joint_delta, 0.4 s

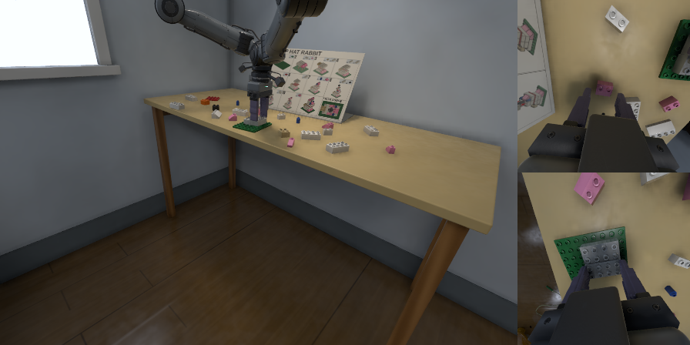R joints -7 16 -50 90 -16 -73 -33, 214 -49 780, 0 0 -100, 98 18 0, 57. L joints 2 6 -31 77 -25 -74 -29, 351 75 788, 0 0 -100, -100 -9 0, 46. Torso joints 614. Base. Camera -490 -669 1026, 67 58 -46, 67 -74 5

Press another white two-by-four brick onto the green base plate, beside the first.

R511496488468509524500490 L499501502503498498500500 T499 B500500500
